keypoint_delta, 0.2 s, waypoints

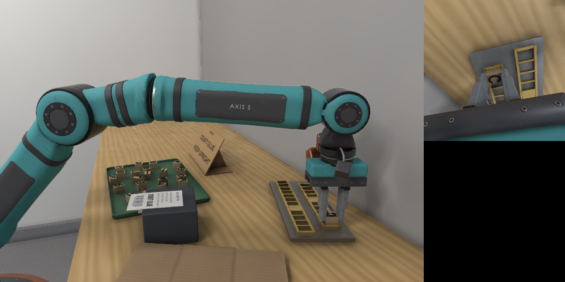R 249 330 583, 0 100 -1, -100 0 3, 25. Base. Camera 1191, 0 27 96, 100 2 0

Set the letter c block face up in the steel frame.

R499506500476500500525500499 B500500500
